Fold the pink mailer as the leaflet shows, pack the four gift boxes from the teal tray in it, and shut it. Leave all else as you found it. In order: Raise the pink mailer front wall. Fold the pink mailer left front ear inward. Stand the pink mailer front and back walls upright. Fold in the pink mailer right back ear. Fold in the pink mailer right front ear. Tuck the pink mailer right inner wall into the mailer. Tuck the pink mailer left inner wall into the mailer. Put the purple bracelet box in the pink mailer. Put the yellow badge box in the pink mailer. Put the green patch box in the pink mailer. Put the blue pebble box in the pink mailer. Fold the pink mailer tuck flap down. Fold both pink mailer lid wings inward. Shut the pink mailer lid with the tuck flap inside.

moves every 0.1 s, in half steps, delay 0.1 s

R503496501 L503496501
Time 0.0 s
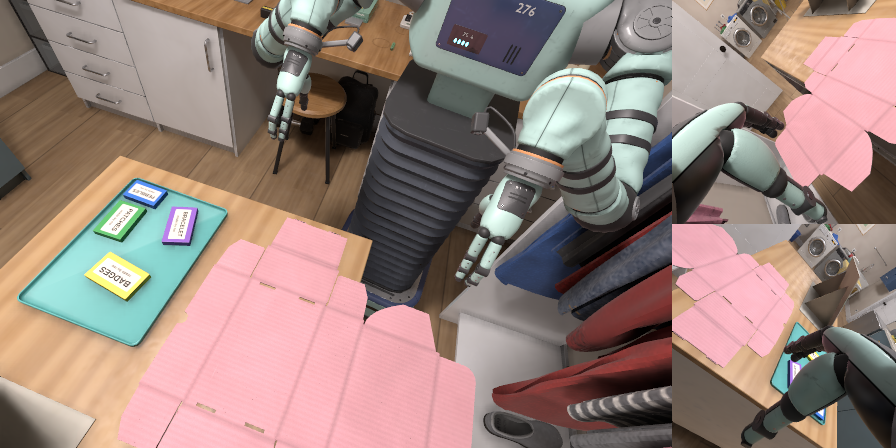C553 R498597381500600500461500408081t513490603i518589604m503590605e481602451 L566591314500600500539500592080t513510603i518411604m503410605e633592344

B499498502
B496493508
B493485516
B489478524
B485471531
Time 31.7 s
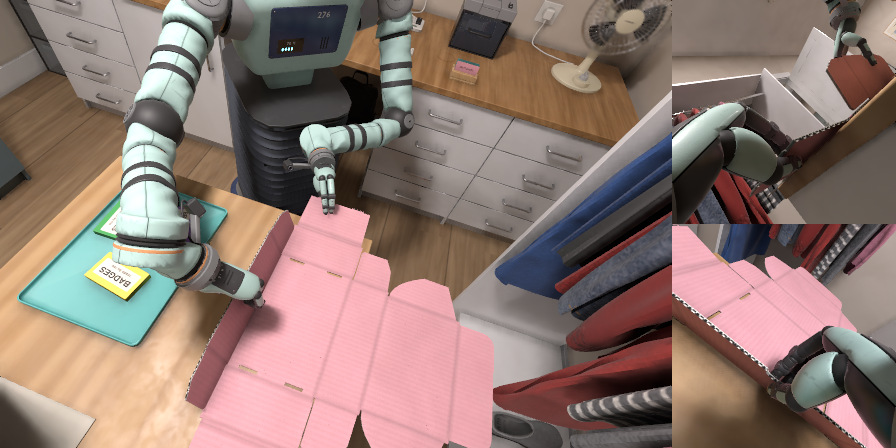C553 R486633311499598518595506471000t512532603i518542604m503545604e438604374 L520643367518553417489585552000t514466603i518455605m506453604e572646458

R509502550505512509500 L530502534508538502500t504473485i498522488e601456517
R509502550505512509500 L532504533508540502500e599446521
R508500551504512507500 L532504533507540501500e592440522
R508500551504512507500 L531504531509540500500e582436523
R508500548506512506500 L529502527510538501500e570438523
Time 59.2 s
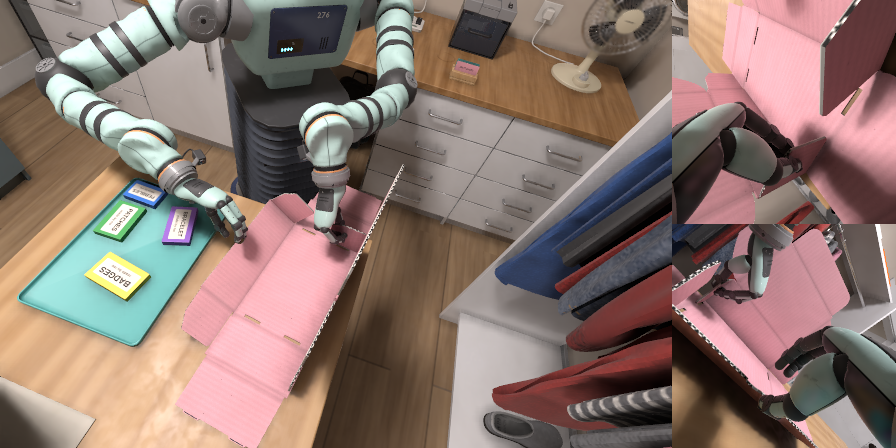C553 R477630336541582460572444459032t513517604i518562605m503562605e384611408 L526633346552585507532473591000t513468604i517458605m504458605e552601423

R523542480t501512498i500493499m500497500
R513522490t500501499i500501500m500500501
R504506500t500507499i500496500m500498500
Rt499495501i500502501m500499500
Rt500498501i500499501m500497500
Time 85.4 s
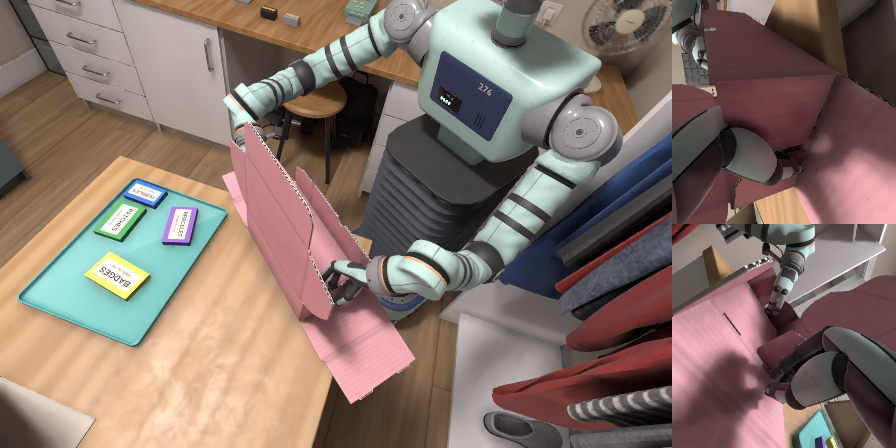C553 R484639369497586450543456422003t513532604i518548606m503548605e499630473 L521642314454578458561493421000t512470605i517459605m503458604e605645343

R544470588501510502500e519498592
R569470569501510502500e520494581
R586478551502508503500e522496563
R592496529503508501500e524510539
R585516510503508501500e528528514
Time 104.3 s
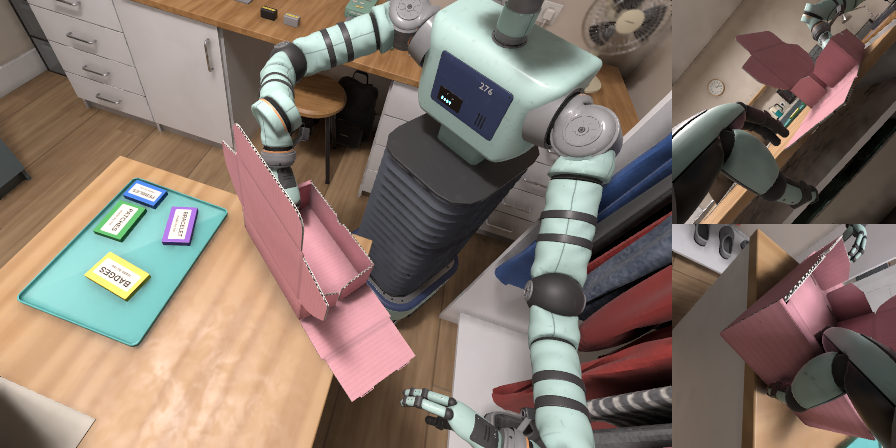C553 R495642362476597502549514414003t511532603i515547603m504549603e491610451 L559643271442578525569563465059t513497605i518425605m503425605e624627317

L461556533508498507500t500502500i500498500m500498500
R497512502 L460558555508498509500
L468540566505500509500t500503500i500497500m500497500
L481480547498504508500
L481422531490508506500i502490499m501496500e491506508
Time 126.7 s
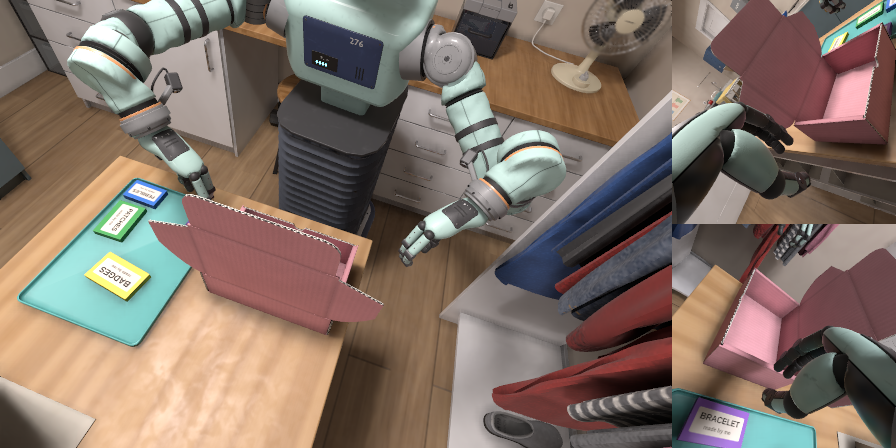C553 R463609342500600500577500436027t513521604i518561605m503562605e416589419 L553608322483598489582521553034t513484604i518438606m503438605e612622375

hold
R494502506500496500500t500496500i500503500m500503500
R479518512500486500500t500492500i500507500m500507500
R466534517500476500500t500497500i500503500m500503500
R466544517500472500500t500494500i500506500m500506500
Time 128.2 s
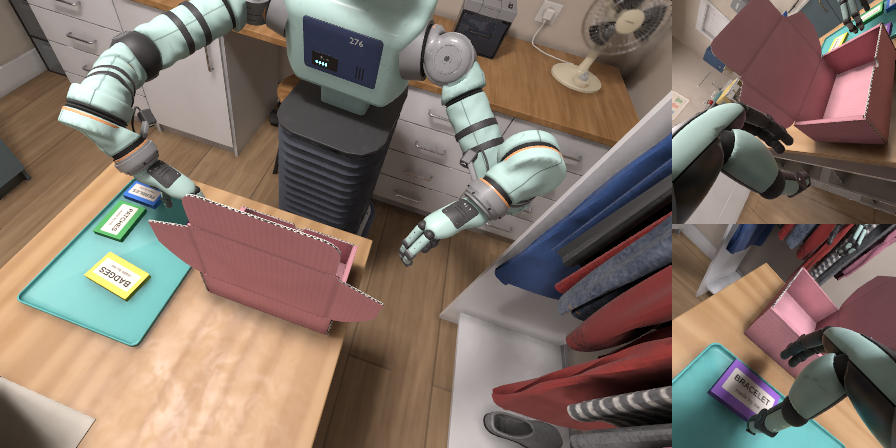C553 R455628345500600499593500462069t512498604i518580605m503580605e417601421 L553608322483598489582521553034t513484604i518438606m503438605e612622375

R498540501
R499532503
R497524504
R488510507
R477502513
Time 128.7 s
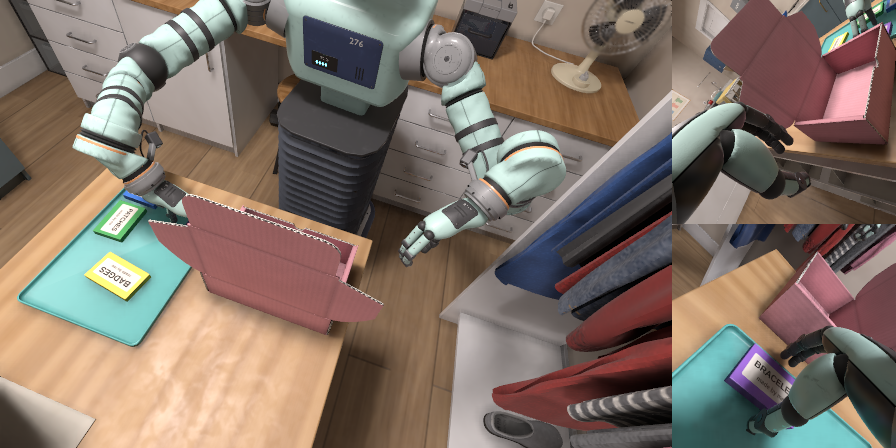C553 R455639345500600500592500462069t512498604i518580605m503580605e418607422 L553608322483598489582521553034t513484604i518438606m503438605e612622375

R477506513
R483512510t500503500i500498500m500497500
Rt500509500i500492500m500492500
R501500502t500512500i500489500m500488500
R505498502t500508500i500494500m500492500
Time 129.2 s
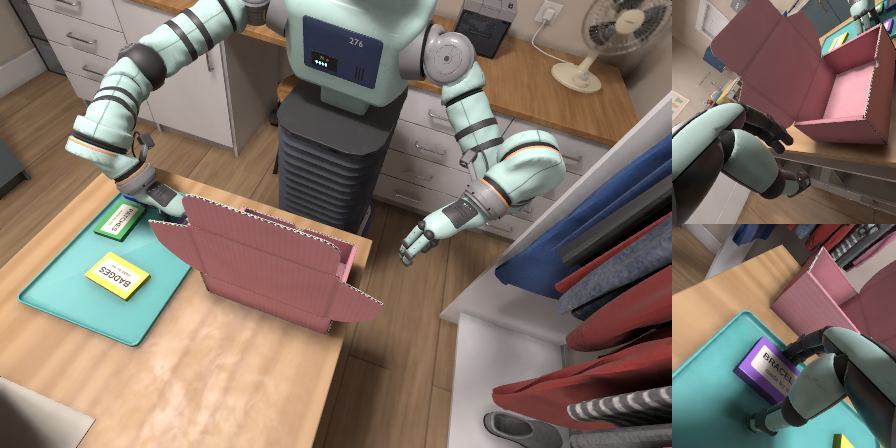C553 R450642347500600499592499462063t513501604i518577605m503577605e416608425 L553608322483598489582521553034t513484604i518438606m503438605e612622375

Rt500505500i500498500m500499500
R501496502t501511499i500494499m500497499
R501496502t501517498i500490499m500495499
Ri500490499m500494499
R501494502t501516498i499488499m500492499
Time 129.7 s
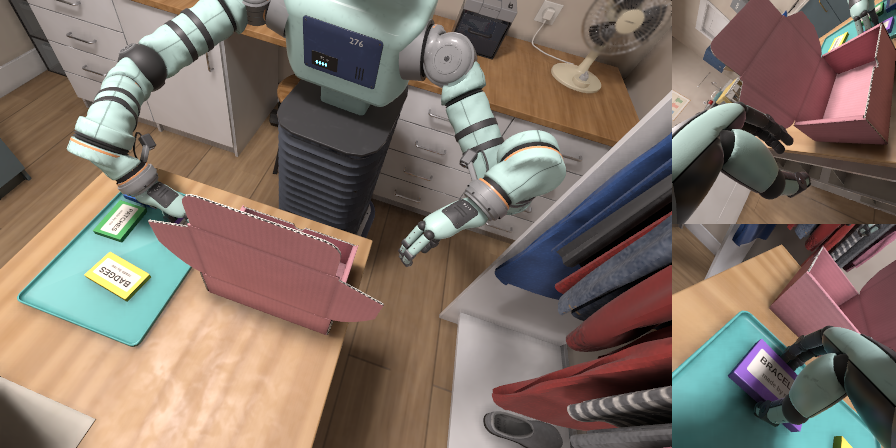C553 R451642347500600500592500462046t513511604i518569605m503570605e416608424 L553608322483598489582521553034t513484604i518438606m503438605e612622375

R501480502
R499464503
R499450503t501517497i500489499
R499440503
R499432503
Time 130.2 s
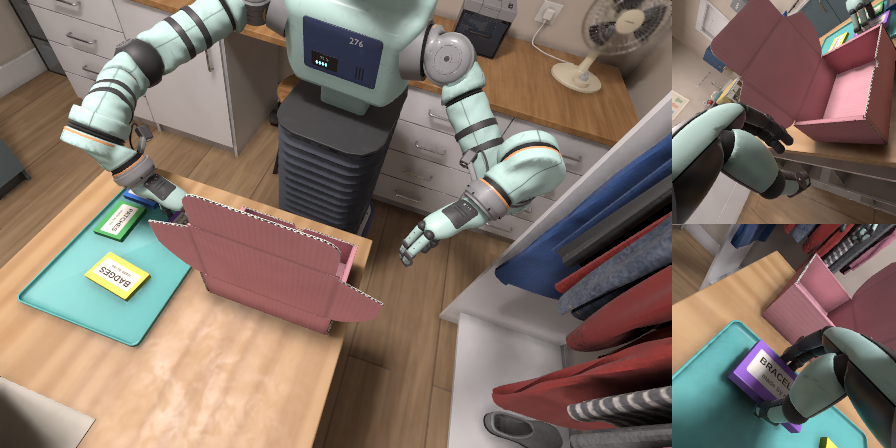C553 R451635347500600499592500462045t513511604i517568605m503568605e415605424 L553608322483598489582521553034t513484604i518438606m503438605e612622375

R500434504
R500458504
hold
hold
hold
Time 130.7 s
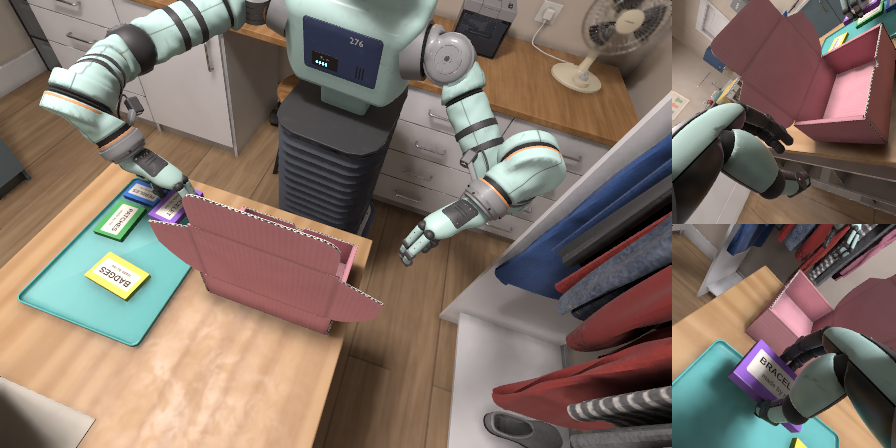C553 R451623347500600499592500462044t513511604i518568605m503569605e414598422 L553608322483598489582521553034t513484604i518438606m503438605e612622375

hold
R509474500500516500500
R516454496500532500500
R527452494500538500500
R536460491500538500500
R542466486500538500500t500517497m501494499
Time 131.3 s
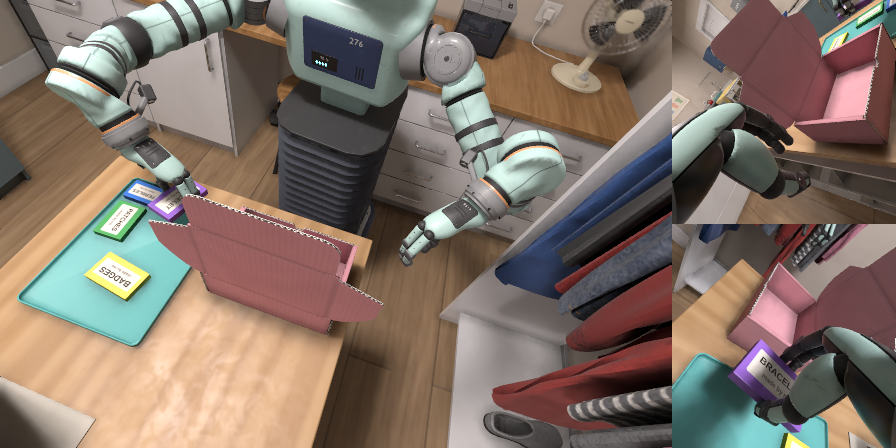C553 R454616346500600500583500444044t513511604i518568605m503569605e413594423 L553608322483598489582521553034t513484604i518438606m503438605e612622375

R544472485499538498500
R547476485499538498500
R550478486500538500500
R549482484500538500500
R550484483497538499500
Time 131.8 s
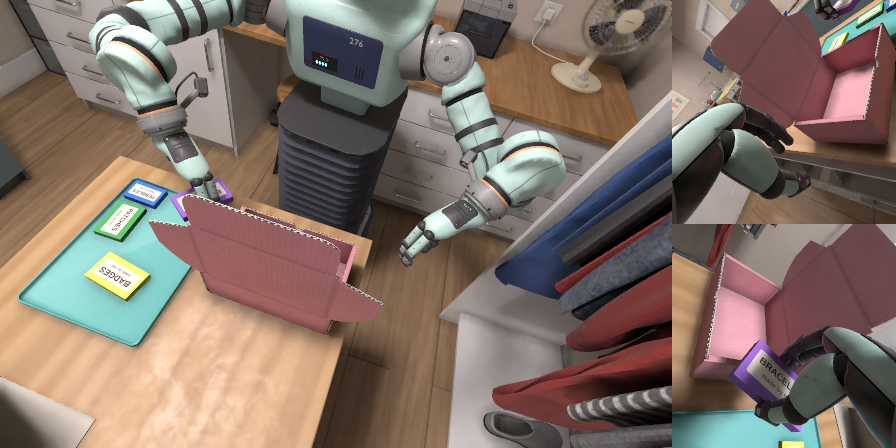C553 R467609341500600501557501418044t512511604i518568605m504569605e416587419 L553608322483598489582521553034t513484604i518438606m503438605e612622375

R550488483497538499500
R549492482500538500500
R549498482500538500500
R549500482498538501500
R549504482498538501500
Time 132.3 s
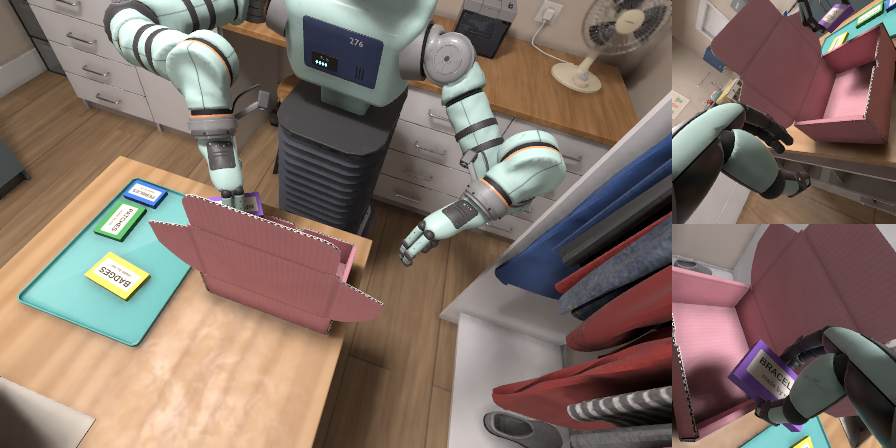C553 R481607335500600500524500403044t512511604i518568605m504569605e426581411 L553608322483598489582521553034t513484604i518438606m503438605e612622375

R547510481499538498500
R544518480499538498500
R540524482498538501500
R533532486498538501500
R527544487500536500500
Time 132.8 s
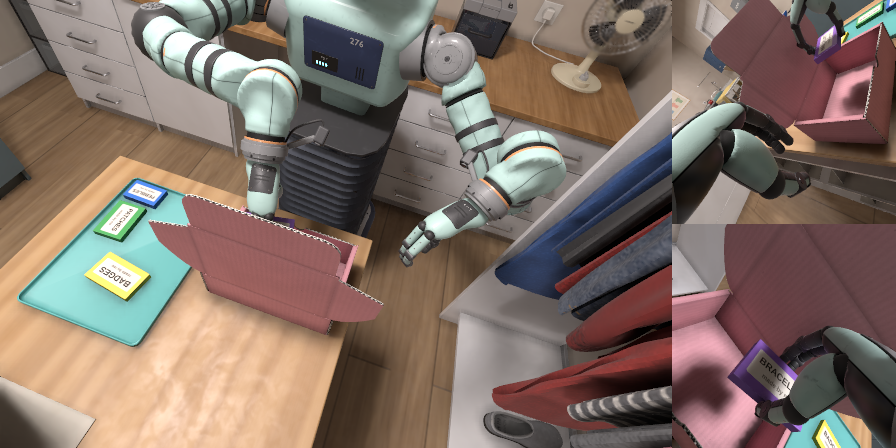C553 R494612329500600500487500401044t512511604i518568605m504569605e442577403 L553608322483598489582521553034t513484604i518438606m503438605e612622375

R521566488500522500500
R515586489497508499500
R508586493497502499500
R502576499
R499558503500500500500
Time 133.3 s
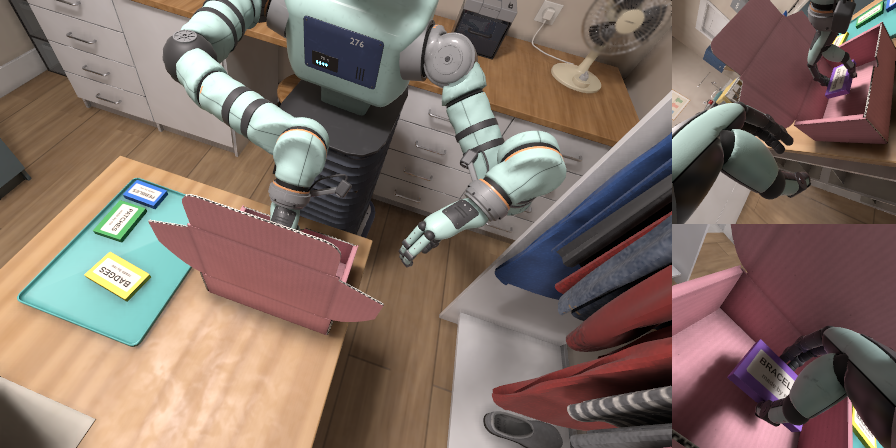C553 R500632325500600500469500405044t512511604i518568605m504569605e452586399 L553608322483598489582521553034t513484604i518438606m503438605e612622375

R500540504t501513498i500492499m500495499
R500522504t500504500i500497500m500498500
Rt500499500i500501500m500501500
Rt500499500i500502500
Rt500499500i500502500m500502500
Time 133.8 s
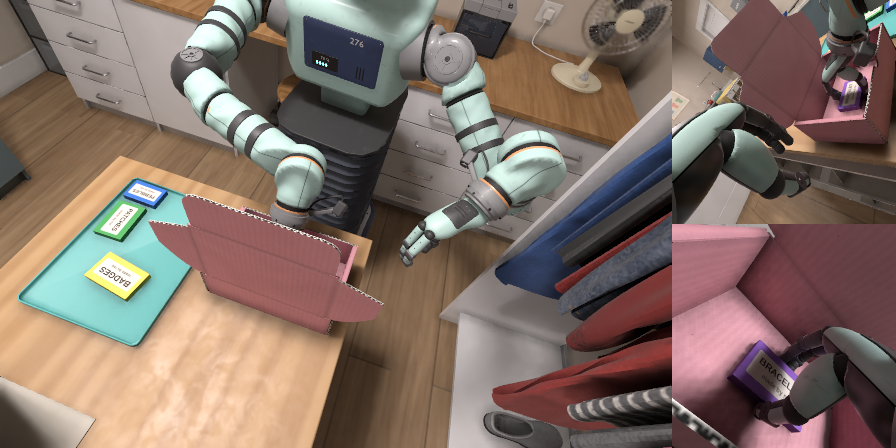C553 R500642325500600500469500405048t512509604i518569605m504570605e453592400 L553608322483598489582521553034t513484604i518438606m503438605e612622375

Rt500498500i500502500m500503500
Rt500494500i500505500m500506500
Rt500492500i500508500m500508500
hold
Rm500504500
Rt501499500
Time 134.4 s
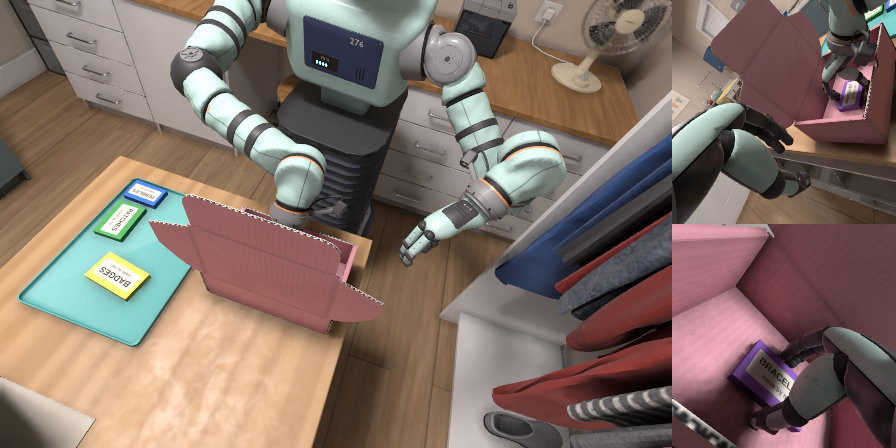C553 R500642325500600500469500405065t512501604i518578605m504579605e453592400 L553608322483598489582521553034t513484604i518438606m503438605e612622375

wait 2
R492452507
R484408512m500499500
R470398519
R455406525t500499500
R437418531500502500500e443452521
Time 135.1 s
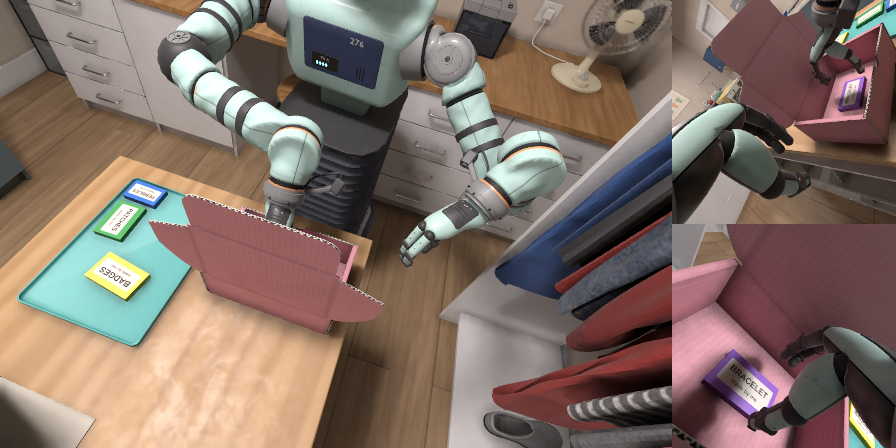C553 R496627327500600500469500405065t513501604i518578605m504579605e447585401 L553608322482598489582521553034t513484604i518438606m503438605e612622375

R425432533502504499500t500498500i499502500m500502500
R414448534502506499500
R407460534501506502500t500498500i500502500m500503500
R401472532501506502500t500498500i500502500
R397484528502506499500t500497500i500502500m500503500
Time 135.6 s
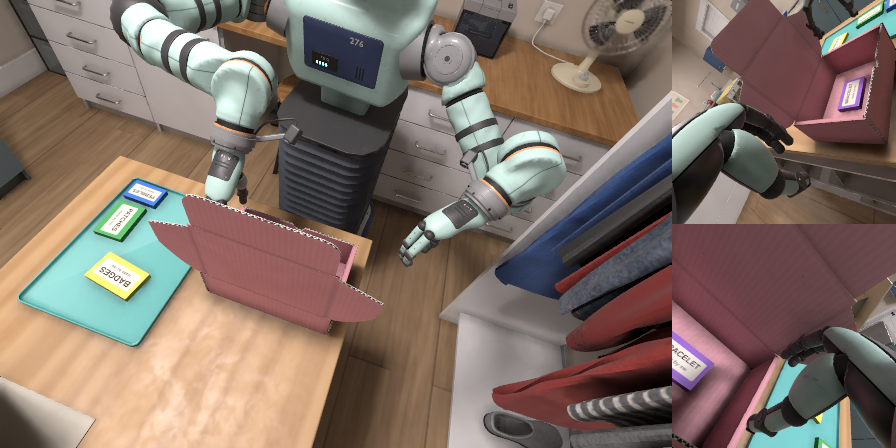C553 R475611335500600499466499406070t513498604i517580605m504580605e428575409 L553608322482598489582521553034t513484604i518438606m503438605e612622375

R394496520502506499500i500502500
R396506510500506500500t500498500i500502500m500502500
R398516498501506502500t500498500i500503500m500503500
R402524484501506502500t500498500
R414536465500506500500
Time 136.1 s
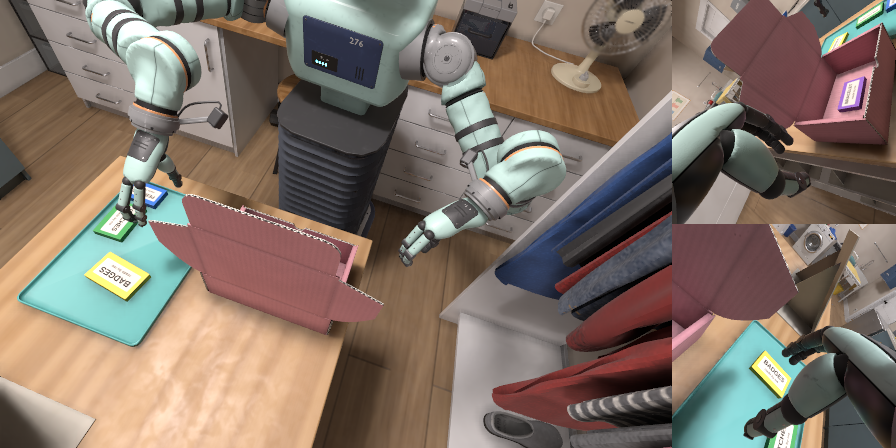C553 R446611338500600500461500408077t513494604i518585605m504584605e413577421 L553608322483598489582521553034t513484604i518438606m503438605e612622375

R431544449500506500500
R451552436498506501500
R469554432
R488534458
R499510489
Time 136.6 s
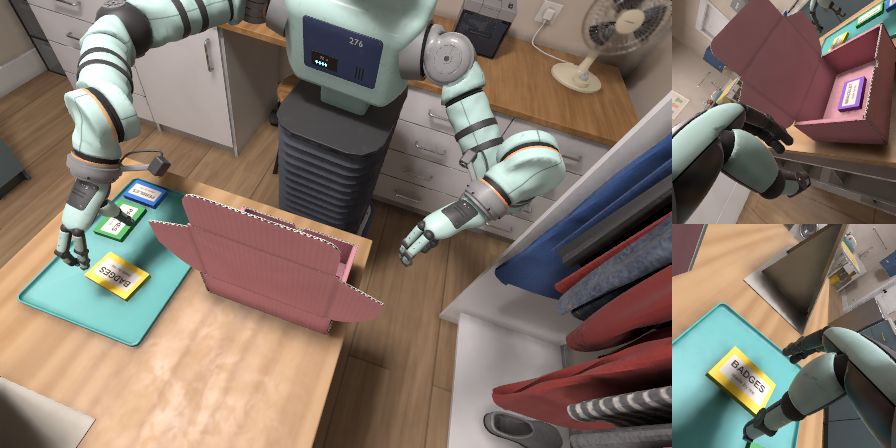C553 R429625323501600501456501410080t513493604i518586605m504586605e419586416 L552608322483598489582520553034t513484604i518438606m503438605e612622375

hold
R500494504498502501500
hold
hold
R501498502
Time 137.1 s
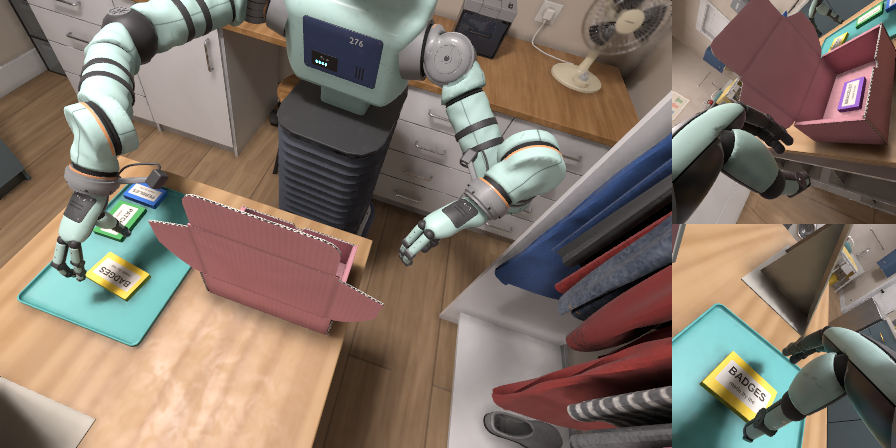C553 R428626321500600500455500410080t513493604i518586605m504586605e420587415 L553608322483598489582521553034t513484604i518438606m503438605e612622375

hold
R501510502
R499532498
R499546498
R500548500
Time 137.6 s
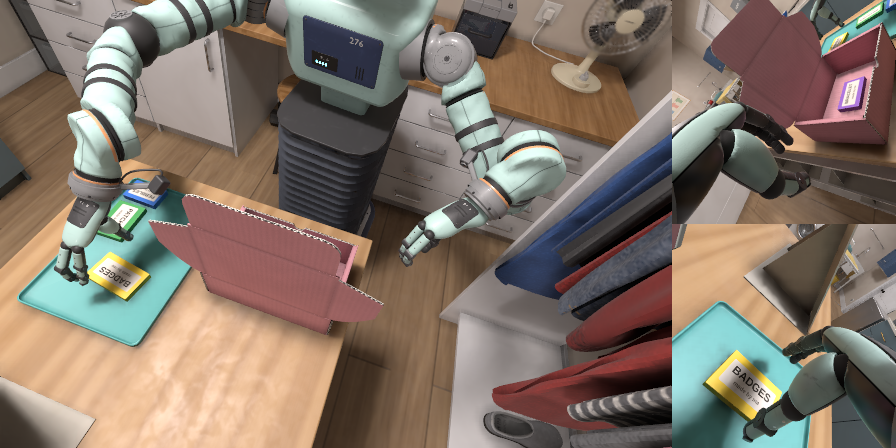C553 R428630320500600500455500411080t513493604i518586605m504586605e421589415 L553608322483598489582521553034t513484604i518438606m503438605e612622375

R498544501
R499536503
R502522503
hold
R499498503
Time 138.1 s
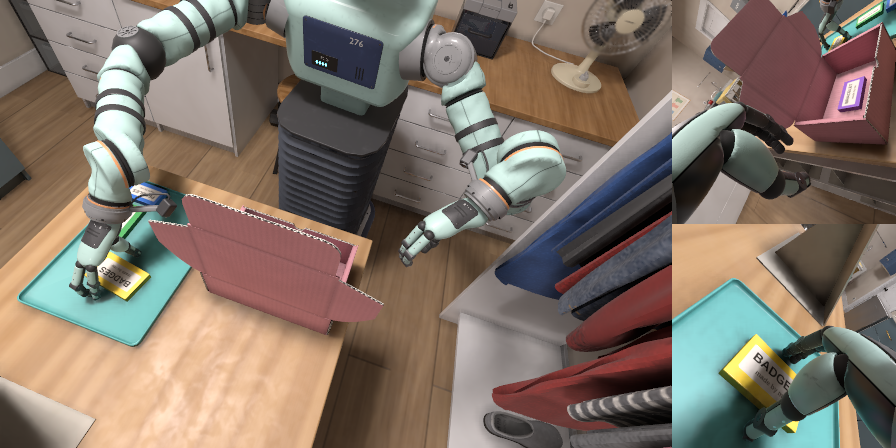C553 R428642320500600500455500410080t513493604i518586605m504586605e422594414 L553608322483598489582521553034t513484604i518438606m503438605e612622375

Rt500503500i500498500m500497500
Rt500509500i500493500m500492500
Rt500512500i500489500m500488500
Rt500511500i500490500m500488500
Rt500506500m500494500
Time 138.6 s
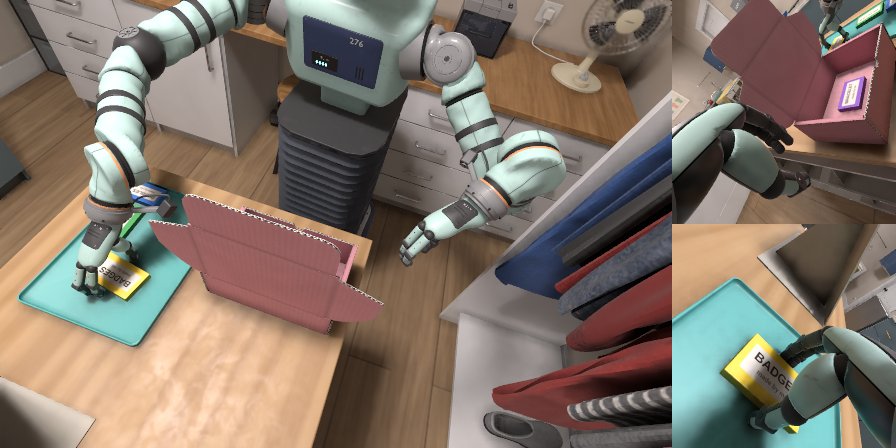C553 R428642320500600500455500410060t513503605i518576606m504576605e422595414 L553608322483598489582521553034t513484604i518438606m503438605e612622375

Rt500505500
Rt500511500i500494500m500497500
Rt501517498i500490499m500494499
hold
Rt501516498i500489499m500492499
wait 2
R500494504
R500480504
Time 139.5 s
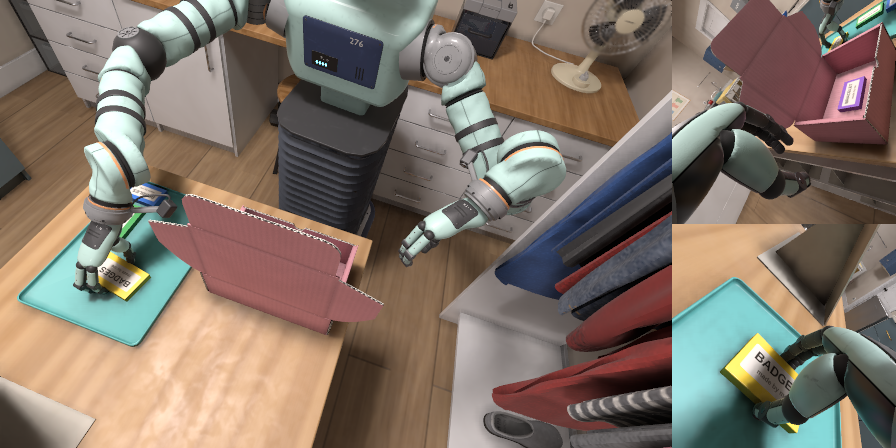C553 R428642320500600500455500410050t513509605i518571605m504572605e422595414 L553608322483598489582521553034t513484604i518438606m503438605e612622375

R501462502
R501448502
R500440504
R500432504e502464495
R499436503
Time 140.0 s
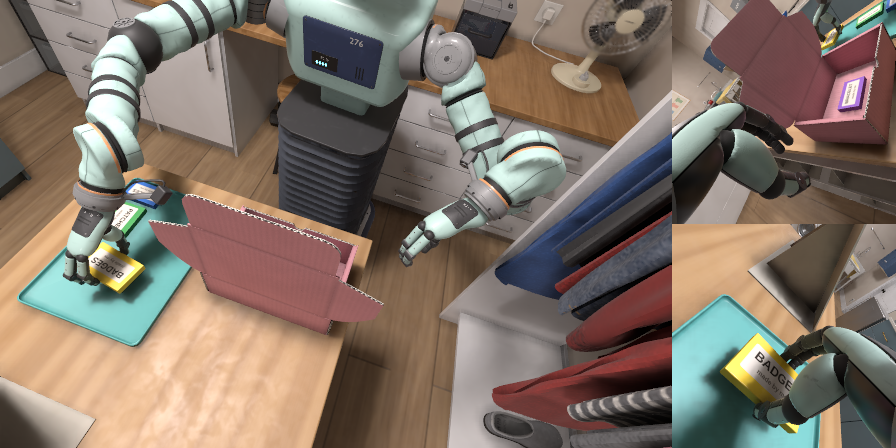C553 R428632320500600500455500410050t513509605i518571605m504571605e421590414 L553608322483598489582521553034t513484604i518438606m503438605e612622375

R499458503
hold
R499496503
hold
R503492510
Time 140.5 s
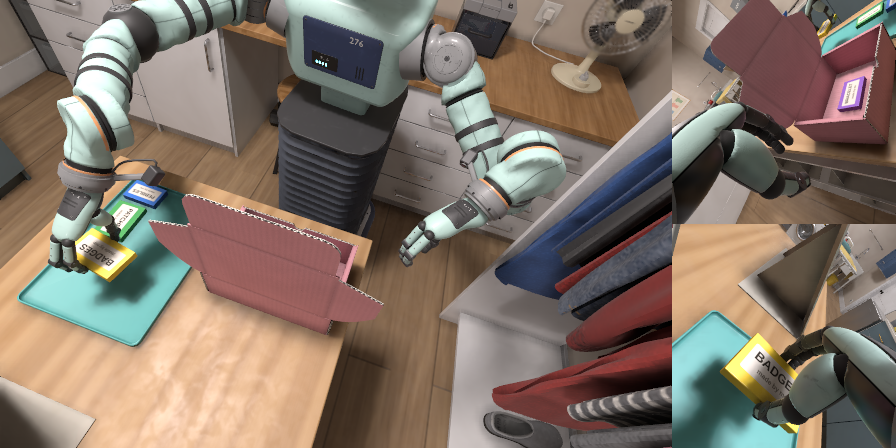C553 R428623320500600500455500410050t513509605i518571605m504571605e421585414 L553608322483598489582521553034t513484604i518438606m503438605e612622375

R514474542500496500500
R529456576500494500500
R548452581500494500500
R569456569502494499500
R586462548503494498500
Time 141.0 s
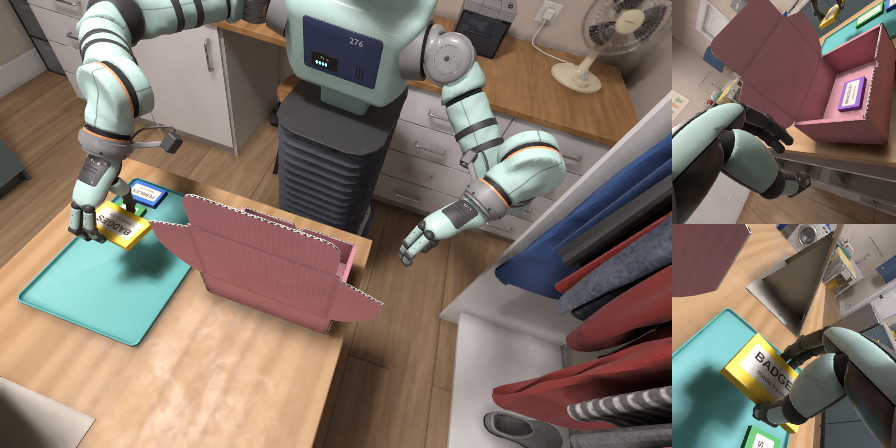C553 R435616332499600499458499409049t513509605i518571605m504571605e413582422 L553608322483598489582521553034t513484604i518438606m503438605e612622375

R599470529503494498500
R606476514502494499500
R607480500500494500500
R607488491500494500500
R605494483502494499500
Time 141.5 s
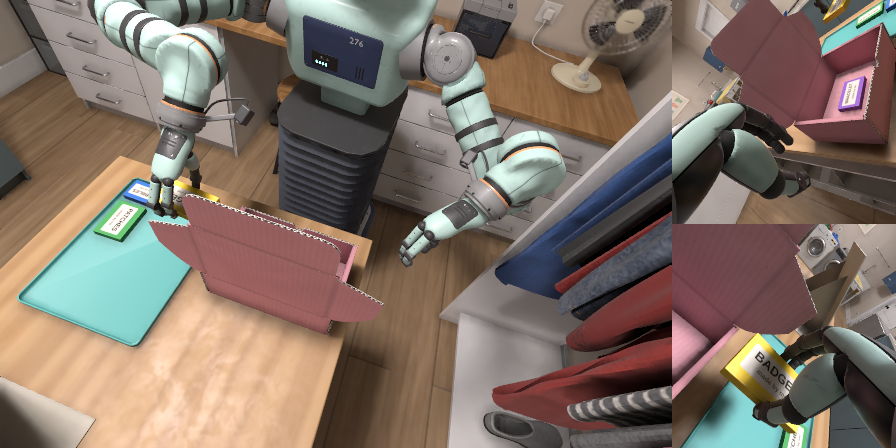C553 R461609339499600499464499407049t513509605i518571605m504571605e419575416 L553608322483598489582521553034t513484604i518438606m503438605e612622375

R601502476502494499500
R598510470499494498500
R592526464
R581544464497496499500
R560566471
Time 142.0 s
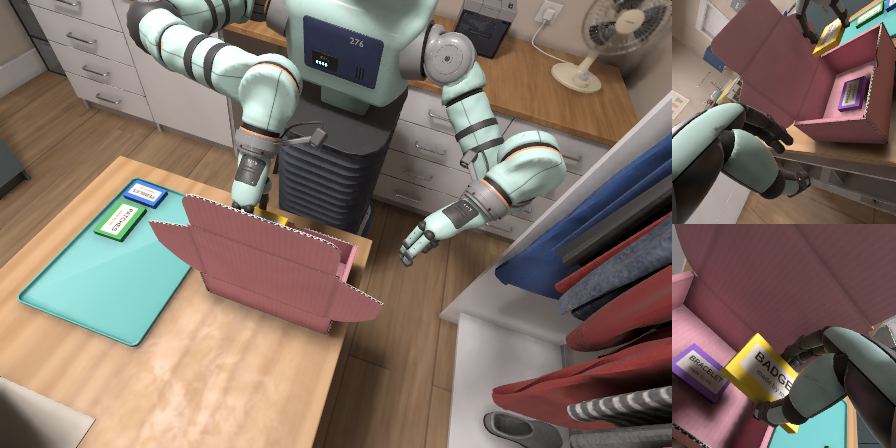C553 R490612331500600501468501405049t513509605i518571605m504571605e441576403 L553608322483598489582521553034t513484604i518438606m503438605e612622375

R537582477
R517582486
R504574495
R498558501
R497540504t500512499i499492500m500495500
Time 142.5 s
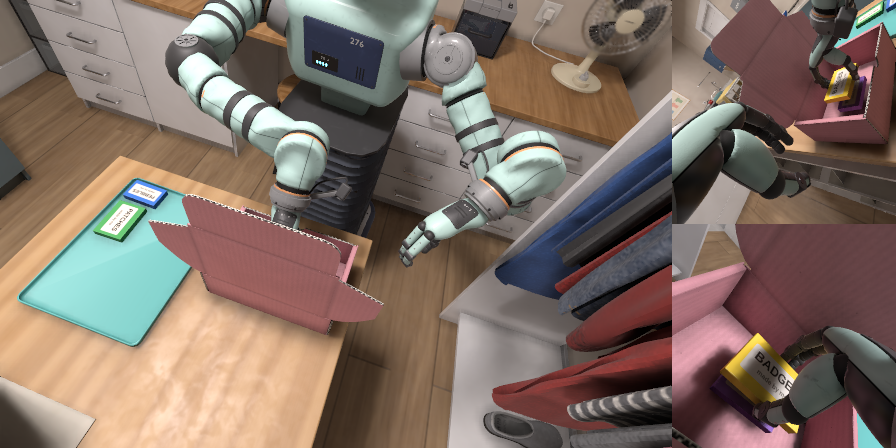C553 R500633325500600500469500405049t513509605i518571605m504571605e452588399 L553608322483598489582521553034t513484604i518438606m503438605e612622375

R499520503t500504500i500497500m500498500
R499504503500500500500t500499500i500501500m500501500e503498498
Rt500499500i500501500m500501500
Rt500499500i500502500m500502500
Rt500498500i500502500m500502500
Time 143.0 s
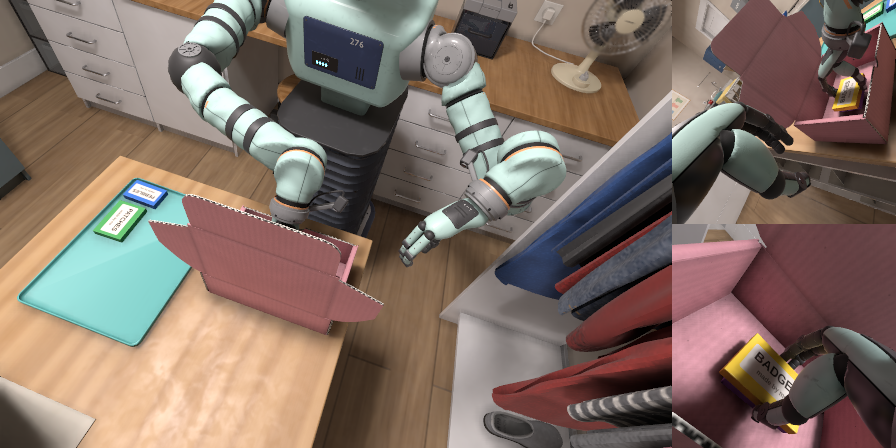C553 R500639325500600500469500405053t513507605i518573605m504573605e452590399 L553608322483598489582521553034t513484604i518438606m503438605e612622375

Rt500494500i500505500m500505500
Rt500491500i500507500m500507500
Rt500493500
hold
hold
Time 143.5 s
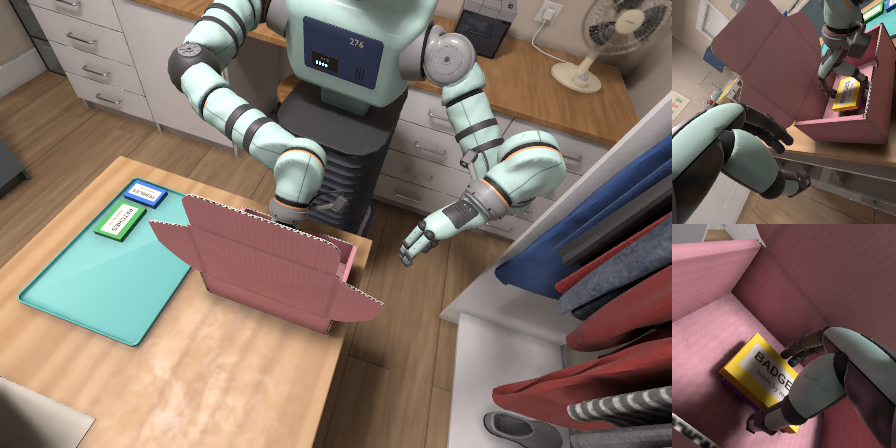C553 R500639325500600500469500405070t513498605i518580605m503581605e452590400 L553608322483598489582521553034t513484604i518438606m503438605e612622375

hold
R491454505
R480410509
R463402516
R449414519500498500500
R444434520500486500500
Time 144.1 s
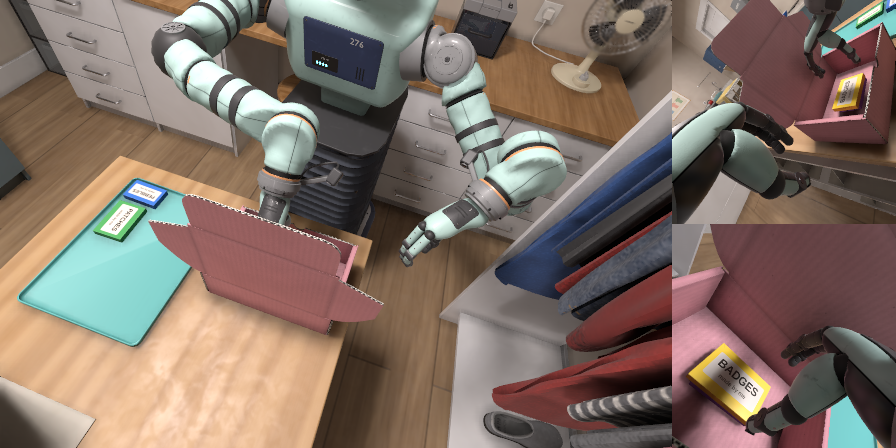C553 R494622327500600500470500405070t513498605i518581605m504581605e447583400 L553608322482598489582521553034t513484604i518438606m503438605e612622375

R446452519500472500500
R446464519500466500500
R444470520502464499500
R444476520502464499500
R444480518500464500500
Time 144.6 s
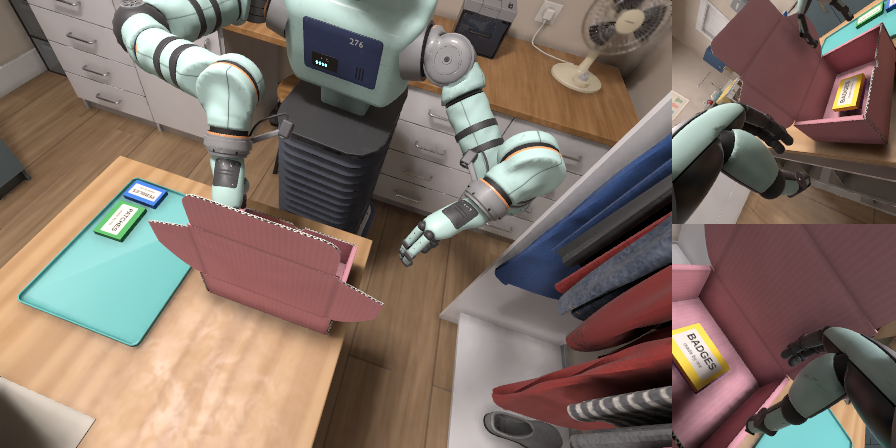C553 R479611331500600500497500400070t513498605i518581605m504581605e430580408 L553608322482598489582521553034t513484604i518438606m503438605e612622375

R442482519500464500500
R443486521500464500500
R441490522500464500500
R440492520501464502500
R440496520503464501500
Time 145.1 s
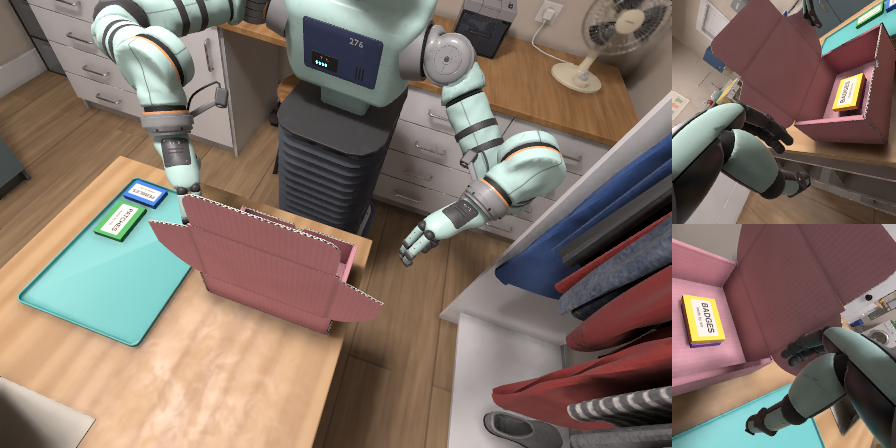C553 R463608336500600499532499405070t513498605i518581605m504581605e417583418 L553608322482598489582521553034t513484604i518438606m503438605e612622375

R443498521502464499500
R443500521500466500500
R441502522500466500500t500499500i500501500m500501500
R443506521500464500500
R443508521500464500500
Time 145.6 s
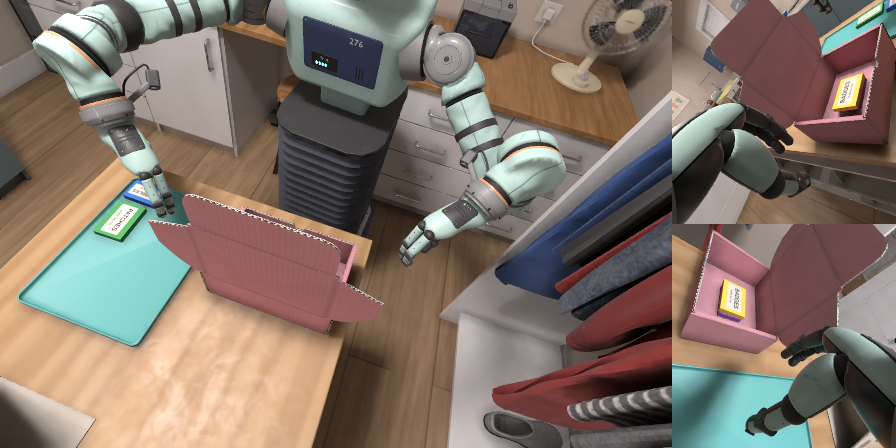C553 R446609341501600500562499422071t513497605i518581605m504581605e411587424 L553608322483598489582521553034t513484604i518438606m503438605e612622375

R443512521501464502500
R444514520501464502500
R446518519500464500500
R448520518500464500500
R451526518501464502500
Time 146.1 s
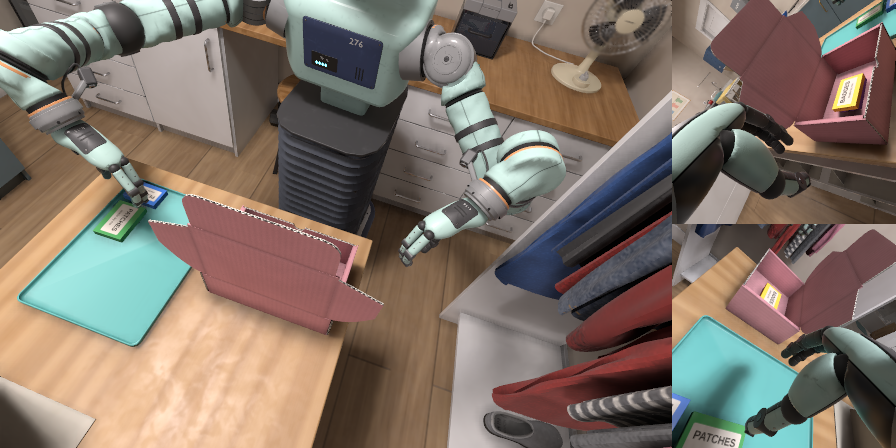C553 R431614346501600500585499448072t513497605i518582605m504582605e410590426 L553608322483598489582521553034t513484604i518438606m503438605e612622375

R454532516501466502500
R460546515501472502500
R468556513501480502500
R482538508499490503500
hold
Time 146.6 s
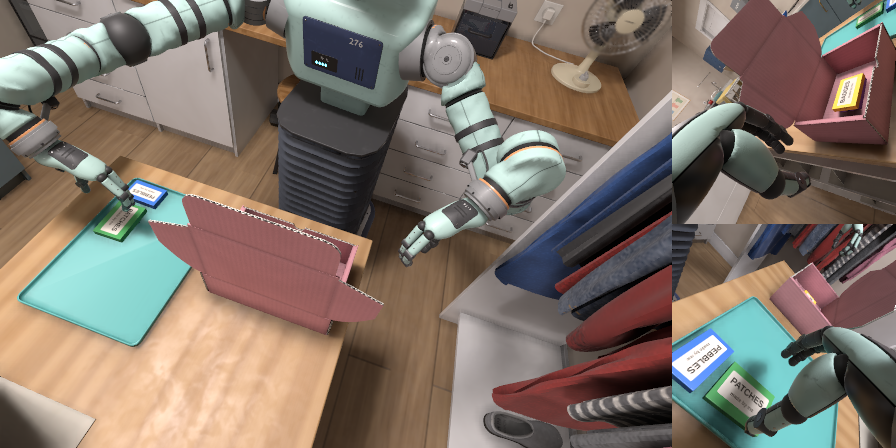C553 R419626349501600500596499472072t513497605i518582605m504582605e413593422 L552608322483598489582521553034t513484604i518438606m503438605e612622375

hold
hold
hold
hold
R504520500t500501500i500499500
R506544499t500507501i500495501m500498500
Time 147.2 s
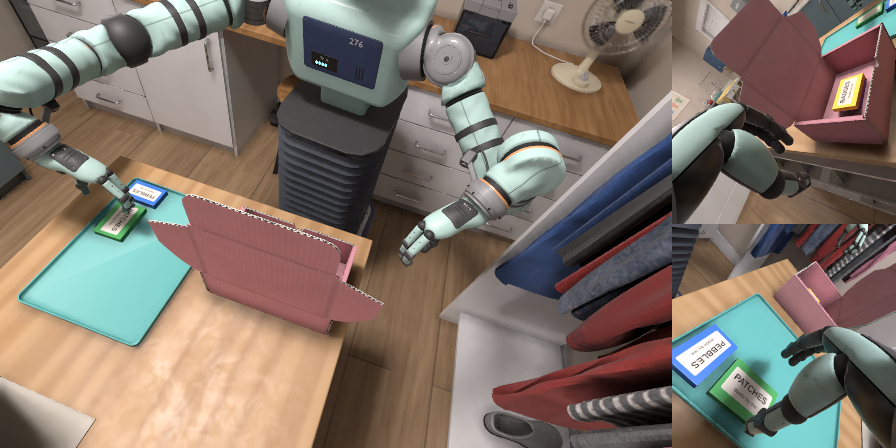C553 R419626349500600500596500472072t513497605i518582605m504582605e413593422 L553608322483598489582521553034t513484604i518438606m503438605e612622375

R505550502t500501500i500499500m500499500
R505546502t500507501i500496501m500497500
R504538503t500498500i500501500m500499500
R502530503500500500500t500502500i500499500m500499500
R499514503t500497499i500502499m500498500
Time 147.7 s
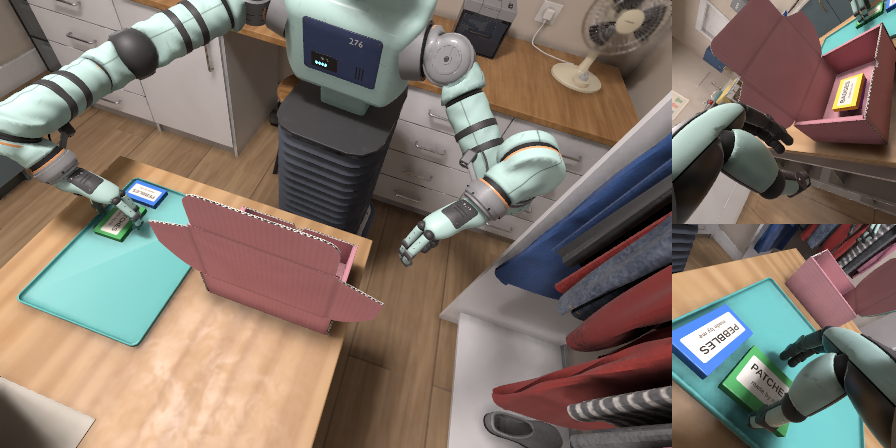C553 R420639348500600500596500472064t513502606i518578606m504579605e415600422 L552608322483598489582521553034t513484604i518438606m503438605e612622375

R496502505t500504499i500495499m500492500
R494496506t500508500i500490500m500489500
R494496506t500507500i500494500m500497500
Rt500506500i500496500m500498500
Rt500511499i500494500m500497499
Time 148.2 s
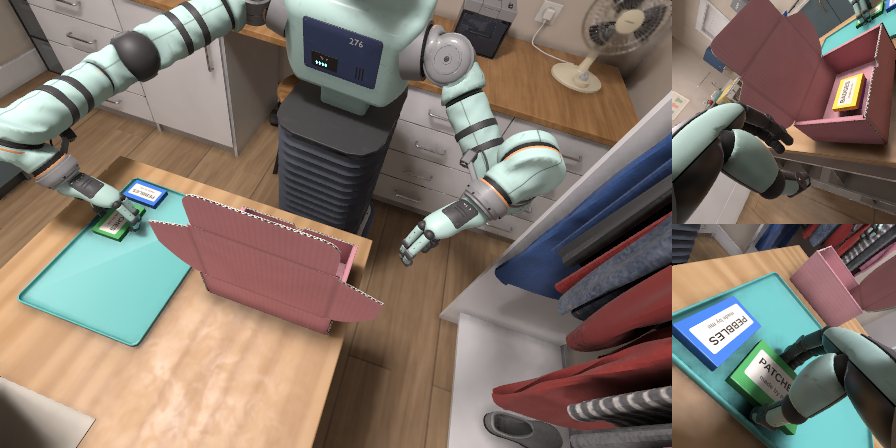C553 R419642349500600500596500472054t513506605i518572606m504572605e415601422 L553608322483598489582521553034t513484604i518438606m503438605e612622375

Rt500515499i500491500m500494499
hold
R502494503t501516498i500488499m500492499
R502480503
R502464503
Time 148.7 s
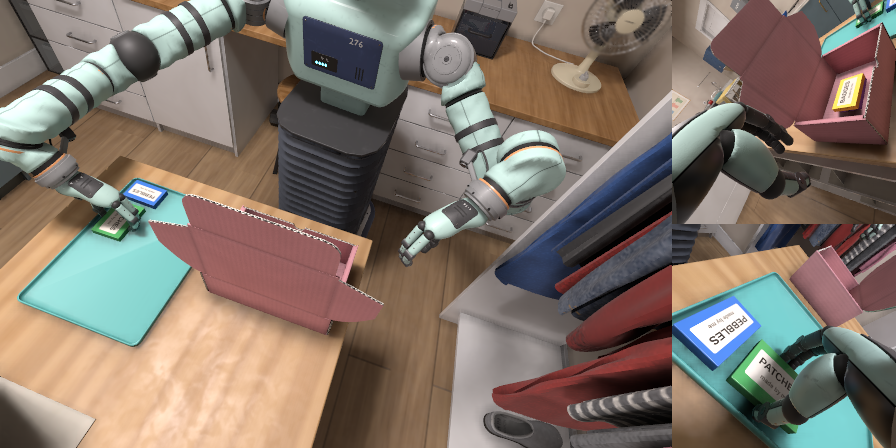C553 R419641349500600500596500472051t513508605i518571606m504571605e415601422 L553608322483598489582521553034t513484604i518438606m503438605e612622375

R502450503i499490499
R500440504
R500432504
R501434502
R501458502
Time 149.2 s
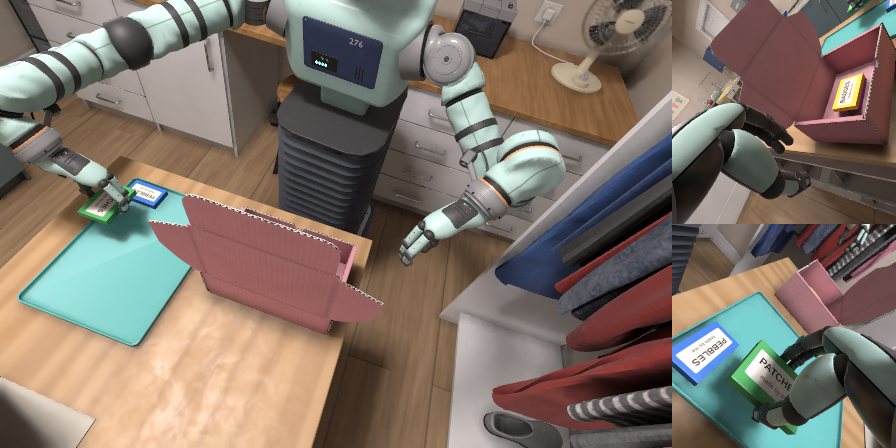C553 R419626348500600500596500472050t513507605i517570605m503571605e414594422 L553608322483598489582521553034t513484604i518438606m503438605e612622375

hold
R500496504
hold
R502494503500502500500
R514476501500516500500
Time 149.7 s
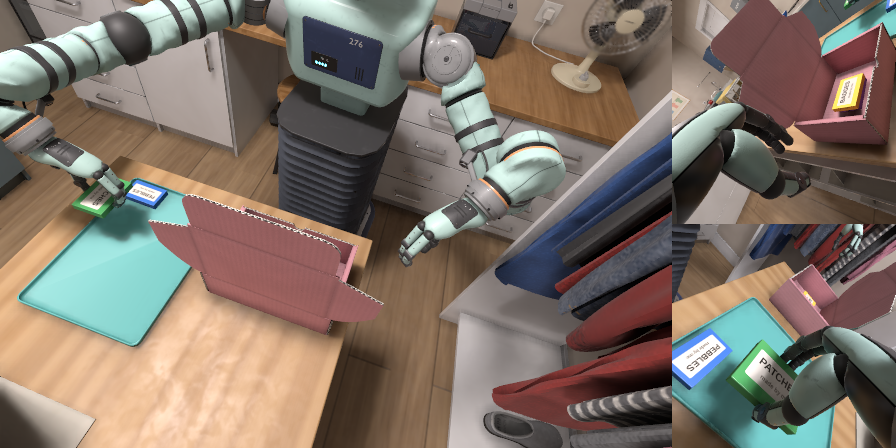C553 R419623348500600500596500472050t513507605i517570605m503571605e414592421 L552608322483598489582521553034t513484604i518438606m503438605e612622375

R526456497500530500500
R538454495499534498500e483488519
R548462492499536498500
R554470490500536500500
R556476489500536500500
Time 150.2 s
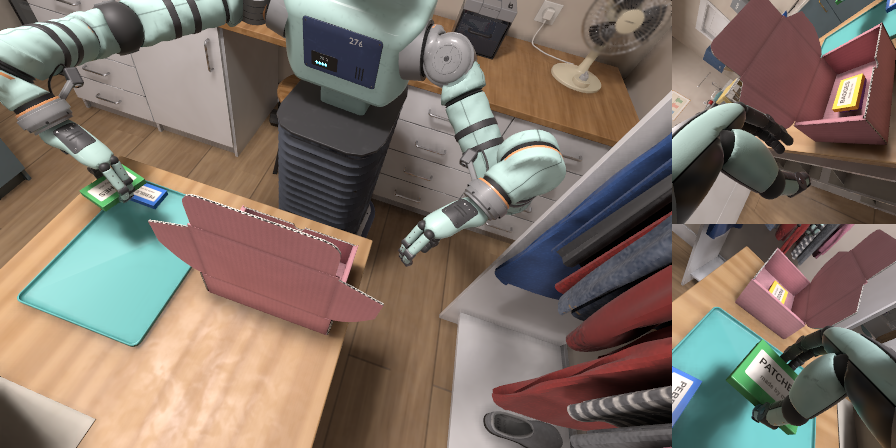C553 R429614346500600500584500446050t513507605i517570605m503571605e410590426 L553608322483598489582521553034t513484604i518438606m503438605e612622375

R558480488499536498500
R558482488499536498500
R558484488497536499500
R559484487497536499500
R558486486499536498500
